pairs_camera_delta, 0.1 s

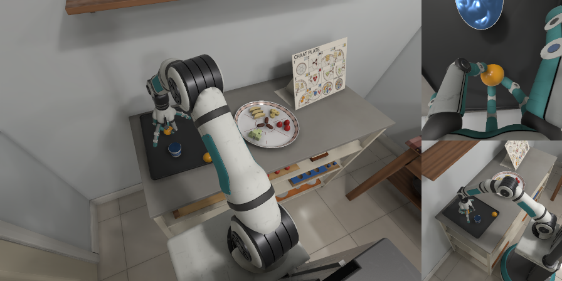R -210 -58 976, -1 61 79, -77 -51 39, 39, tips 0 -27 146, 111 -36 130, 16 23 146, -16 22 146, -111 -36 130. Base. Camera 1639, 0 -61 -79

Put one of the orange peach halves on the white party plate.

position x=+33 y=-21 z=-11 rotation rx=-0.1 ry=-0.2 rz=-0.4 grip=-15 thumb thumb_x=+0 thumb_y=+11 thumb_z=-4 index index_x=+1 index_y=+0 index_z=-1 middle middle_x=-6 middle_y=-8 middle_z=-3 ring ring_x=+5 ring_y=-7 ring_z=-3 little little_x=+0 little_y=+0 little_z=+0 | base forward=+0 left=+0 turn_left=+0.0
